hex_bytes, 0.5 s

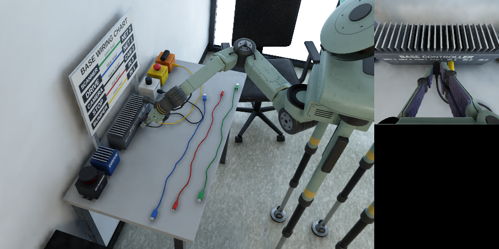R -187 1043 956, -58 79 19, 31 0 95, 16. Base. Camera 1093, 0 74 67, 100 0 0

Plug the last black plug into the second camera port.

85280983C800800800FFE800800800
